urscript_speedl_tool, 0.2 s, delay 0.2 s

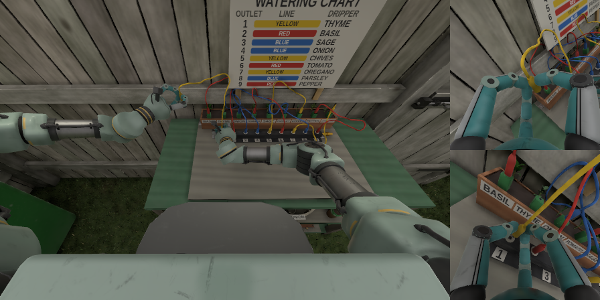R -5 544 553, -8 34 94, 99 -4 10, 4, tips 0 -20 145, 4 2 147, -5 2 146. L -176 338 527, 53 6 84, 85 -5 -53, 7, tips 0 25 131, 5 1 132, -5 1 132. Base. Head 0 53. Camera 630, 0 80 60, 100 0 0

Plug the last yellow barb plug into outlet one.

speedl(in_tool([0.000, 0.000, 0.000, 0.00, 0.00, 0.00]), a=5) # right
rq_move(174) # right
set_thumb([0.000, 0.000, 0.000]) # right
set_index([0.000, 0.000, 0.000]) # right
set_middle([0.000, 0.000, 0.000]) # right
speedl(in_tool([0.000, 0.001, -0.001, 0.00, 0.00, 0.00]), a=5) # left
rq_move(225) # left
set_thumb([0.000, 0.012, 0.010]) # left
set_index([0.017, -0.010, 0.027]) # left
set_middle([-0.015, -0.010, 0.025]) # left
set_base([0.000, 0.000, 0.00])
set_head([0.00, 0.00])
